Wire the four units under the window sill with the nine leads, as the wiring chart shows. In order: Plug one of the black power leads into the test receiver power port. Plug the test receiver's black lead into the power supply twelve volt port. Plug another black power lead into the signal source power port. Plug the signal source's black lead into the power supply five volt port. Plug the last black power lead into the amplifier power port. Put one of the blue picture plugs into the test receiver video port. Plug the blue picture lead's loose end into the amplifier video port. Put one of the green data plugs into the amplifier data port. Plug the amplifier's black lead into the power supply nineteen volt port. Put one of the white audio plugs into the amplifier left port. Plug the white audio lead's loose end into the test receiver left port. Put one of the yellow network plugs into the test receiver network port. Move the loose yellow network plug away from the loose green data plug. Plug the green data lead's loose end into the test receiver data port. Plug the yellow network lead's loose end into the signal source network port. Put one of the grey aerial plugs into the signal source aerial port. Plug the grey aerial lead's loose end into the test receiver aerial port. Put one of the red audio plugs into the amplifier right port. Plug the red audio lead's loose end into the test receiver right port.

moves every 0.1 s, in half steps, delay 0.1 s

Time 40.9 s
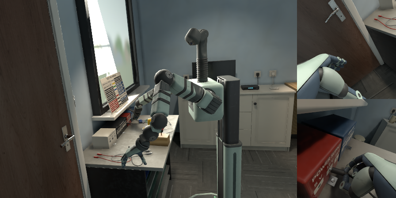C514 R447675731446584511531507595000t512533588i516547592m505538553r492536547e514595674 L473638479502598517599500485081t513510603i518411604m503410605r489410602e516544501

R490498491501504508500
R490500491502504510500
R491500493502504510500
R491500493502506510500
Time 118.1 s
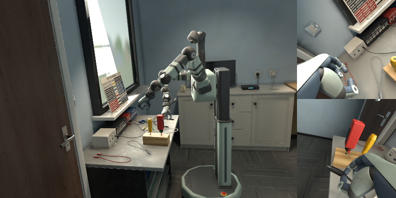C514 R529652651537587466432500426000t514530590i516545592m505537554r492536548e526577748 L487609592504598517597500476009t515476590i514445591m505463562r492466556e564524594

hold
hold
hold
hold
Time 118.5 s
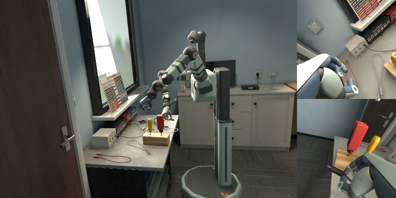C514 R529652651537587467433500426000t514530590i516545592m505537554r492536548e526577747 L488609591504598517597500477009t515476590i514445591m505463562r492466556e565524594

hold
hold
hold
hold
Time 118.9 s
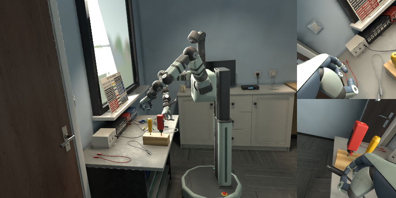C514 R529652650537587467433500426000t514530590i516545592m505537554r492536548e526577747 L488609590504598517597500477009t515476590i514445591m505463562r492466556e565524594

hold
hold
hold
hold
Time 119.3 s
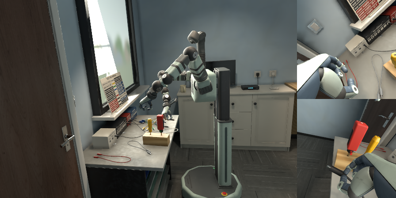C514 R529652651537587467433500426000t514530590i516545592m505537554r492536548e526577747 L488609591504598517597500477009t515476590i514445591m505463562r492466556e565524594

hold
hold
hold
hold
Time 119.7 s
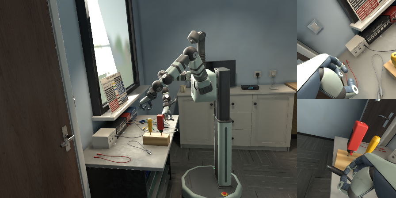C514 R529652650537587467433500426000t514530590i516545592m505537554r492536548e526577747 L488609590504598517597500477009t515476590i514445591m505463562r492466556e565524594

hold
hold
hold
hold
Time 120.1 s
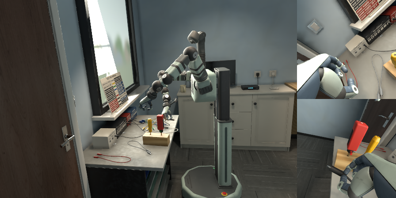C514 R529652650537587467433500426000t514530590i516545592m505537554r492536548e526577747 L488609590504598517597500477009t515476590i514445591m505463562r492466556e565524594

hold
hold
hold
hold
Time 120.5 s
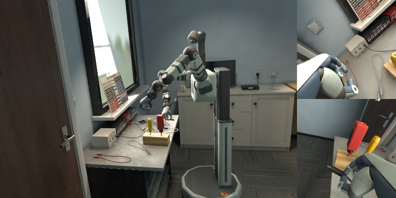C514 R529652650537587467433500426000t514530590i516545592m505537554r492536548e526577747 L488609590504598517597500477009t515476590i514445591m505463562r492466556e565524594

R499488524
R497478551
R490474573
R487472587
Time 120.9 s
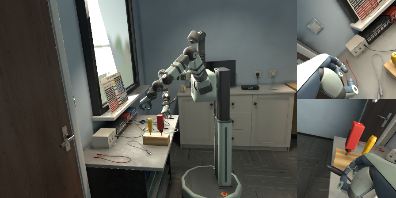C514 R528649658537587467433500426000t514530590i516545592m505537554r492536548e529573757 L488610590504598517597500477009t515476590i514445591m505463562r492466556e565524594

R485476592
R481482594e545490581
R479486592500504500500e550496581
R476488591500510500500e553496574
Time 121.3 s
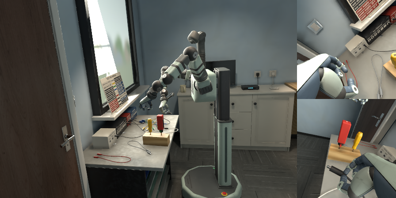C514 R524645678537587466432500426000t514530590i516545592m505537554r492536548e539570775 L488609591504598517597500477009t515476590i514445591m505463562r492466556e565524594

R477494593502518499500e557498568
R475496594502528499500e563504565
R476498591502534499500e565508560
R474502592502538499500
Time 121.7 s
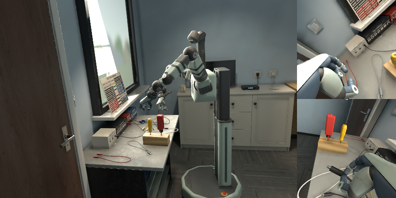C514 R519643696532587462423500436000t514530590i516545592m505537554r492536548e550570787 L488609591504598517597500477009t515476590i514445591m505463562r492466556e565524594

R473504593502542499500
R474504592501544497500
R474506590502548499500
R471508589502550499500
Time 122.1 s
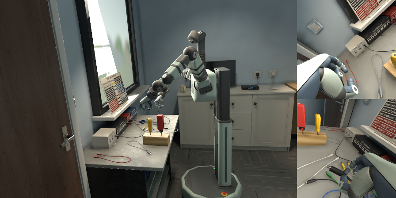C514 R512644718518587453405502468000t514530590i516545592m505537554r492536548e569574800 L488609591504598517597500477009t515476590i514445591m505463562r492466556e565524594

R471510589500552500500
R469510590500554500500
R470512587501556497500t501504498
R469514584501558497500
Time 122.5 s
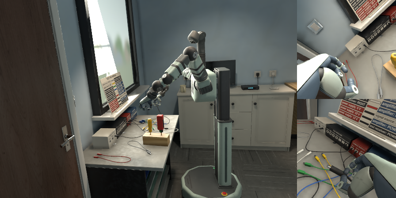C514 R506646736501586450400502503000t514530590i516545592m505537554r492536548e578577804 L488609591504598517597500477009t515476590i514445591m505463562r492466556e564524594

R469516584502560499500
R468516582502560499500t501505498i501495498
R466520582499564498500i501495497m500500499r500500499e476502494
R465522579499566498500t500505498i501495498
